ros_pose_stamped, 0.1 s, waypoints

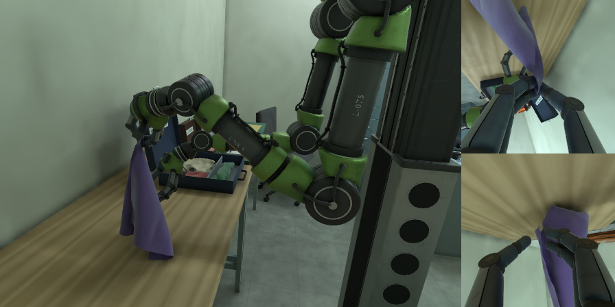R 585 -11 933, 23 70 -68, -95 31 0, 22, tips 0 -20 146, 12 19 146, -12 19 146. L 562 101 1148, 45 -49 -74, 89 15 44, 0, tips 0 3 145, 12 -3 147, -12 -3 146. Base. Camera 219 775 1356, 15 -94 -31, -98 -17 5
right_pose: {position: {x: 0.5852, y: -0.0109, z: 0.9328}, orientation: {x: -0.537, y: 0.743, z: 0.235, w: 0.324}}
right_gripper: {position: 0.0216}
right_thumb: {thumb_x: 0.0000, thumb_y: -0.0198, thumb_z: 0.1455}
right_index: {index_x: 0.0115, index_y: 0.0190, index_z: 0.1461}
right_middle: {middle_x: -0.0115, middle_y: 0.0189, middle_z: 0.1463}
left_pose: {position: {x: 0.5617, y: 0.1014, z: 1.1484}, orientation: {x: 0.651, y: 0.670, z: -0.021, w: 0.357}}
left_gripper: {position: 0.0000}
left_thumb: {thumb_x: 0.0000, thumb_y: 0.0033, thumb_z: 0.1453}
left_index: {index_x: 0.0115, index_y: -0.0031, index_z: 0.1475}
left_middle: {middle_x: -0.0115, middle_y: -0.0031, middle_z: 0.1460}
base: {forward: 0.0000, left: 0.0000, turn_left: 0.000}

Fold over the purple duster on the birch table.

right_pose: {position: {x: 0.5859, y: 0.0002, z: 0.9219}, orientation: {x: -0.536, y: 0.743, z: 0.234, w: 0.325}}
right_gripper: {position: 0.0227}
right_thumb: {thumb_x: 0.0000, thumb_y: -0.0203, thumb_z: 0.1459}
right_index: {index_x: 0.0115, index_y: 0.0193, index_z: 0.1462}
right_middle: {middle_x: -0.0115, middle_y: 0.0201, middle_z: 0.1465}
left_pose: {position: {x: 0.5608, y: 0.1017, z: 1.1490}, orientation: {x: 0.651, y: 0.670, z: -0.021, w: 0.357}}
left_thumb: {thumb_x: 0.0000, thumb_y: -0.0274, thumb_z: 0.1239}
left_index: {index_x: 0.0115, index_y: 0.0236, index_z: 0.1313}
left_middle: {middle_x: -0.0115, middle_y: 0.0194, middle_z: 0.1325}
base: {forward: 0.0000, left: 0.0006, turn_left: 0.000}
